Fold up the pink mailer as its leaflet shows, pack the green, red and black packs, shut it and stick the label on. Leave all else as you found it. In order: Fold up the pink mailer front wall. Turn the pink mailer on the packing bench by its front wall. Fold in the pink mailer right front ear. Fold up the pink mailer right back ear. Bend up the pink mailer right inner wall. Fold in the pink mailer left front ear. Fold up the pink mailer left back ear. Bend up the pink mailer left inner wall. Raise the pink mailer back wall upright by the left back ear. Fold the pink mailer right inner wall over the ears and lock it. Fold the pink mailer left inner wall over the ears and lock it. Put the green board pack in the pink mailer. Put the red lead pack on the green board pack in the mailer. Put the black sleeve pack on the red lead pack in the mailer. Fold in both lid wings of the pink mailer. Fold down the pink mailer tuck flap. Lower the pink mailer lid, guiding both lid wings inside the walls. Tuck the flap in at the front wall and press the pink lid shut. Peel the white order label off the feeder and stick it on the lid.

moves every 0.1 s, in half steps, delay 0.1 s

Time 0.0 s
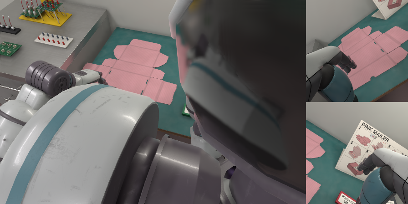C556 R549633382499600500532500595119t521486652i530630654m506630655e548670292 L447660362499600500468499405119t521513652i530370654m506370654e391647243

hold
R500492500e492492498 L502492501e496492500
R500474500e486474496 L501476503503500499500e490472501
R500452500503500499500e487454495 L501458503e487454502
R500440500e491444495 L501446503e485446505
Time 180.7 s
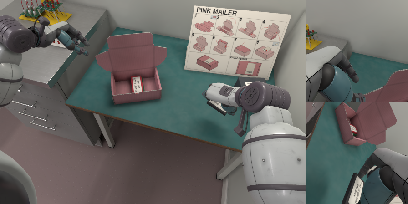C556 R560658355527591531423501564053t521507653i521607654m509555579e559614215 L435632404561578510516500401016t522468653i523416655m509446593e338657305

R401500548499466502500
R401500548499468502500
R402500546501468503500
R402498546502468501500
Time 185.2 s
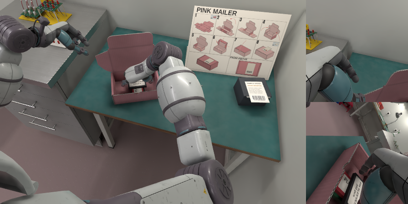C556 R483676394493591540402500482077t521491653i521624654m509554590e535634274 L435633404561578510516500401016t522468653i523416655m509446593e338657305

R500496500t500503500i500495501m500501502
R500474500t500507500i500491501
R501448498499502502500t500510500i500489501
R507432492492512505500t500510500i500490500
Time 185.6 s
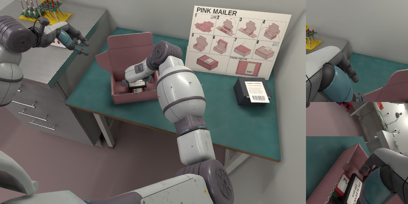C556 R483672394493591540402500483071t522495653i521618655m509555593e537633274 L435633404561578510516500401016t522468653i523416655m509446593e338657305

R516434484484522511500t500510500i500490500
R526444488480528514500t500511500i500490500
R533454492479528515500t500511500i500489500
R536464498479528515500t500511500i500490500
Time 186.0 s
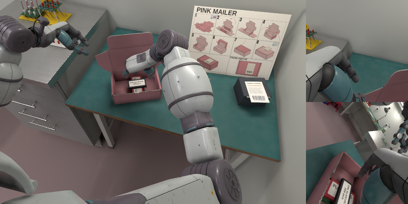C556 R487659391492595531400492499051t522508653i521605655m509555593e540630273 L435632404561578510516500401016t522468653i523416655m509446593e338657305

R538470502479530515500t500510500i500490500
R543476507479530515500t500510500i501490500
R545478506479530515500t500509500i501489500
R547480507480530514500t500509500i501494500
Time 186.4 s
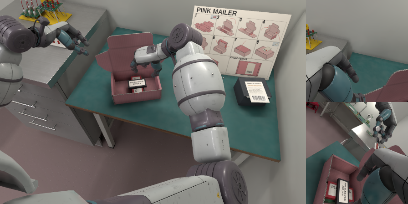C556 R495653391486597518404482522033t522521653i522593655m509555593e542628272 L435633404561578510516500401016t522468653i523416655m509446593e338657305

R545482506480530514500t500509500i501494500
R544482508482530515500t500500499i500496499
R546482509482530515500t500503499i501491499m500500497
R546482509480528514500t500501500i500498500m499500500
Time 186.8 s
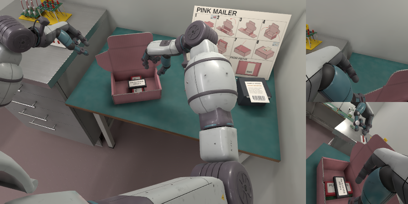C556 R505650392479597508414478546022t521528653i523585654m509555593e545626272 L435632404561578510516500401016t522468653i523416655m509446593e338657305

R545482506480528514500t500503500m500500501
R545482506480530514500t500503501
R547484507479530515500t500502500i500498500m500499500
R543482510479530515500t499500500i500501500m500500501
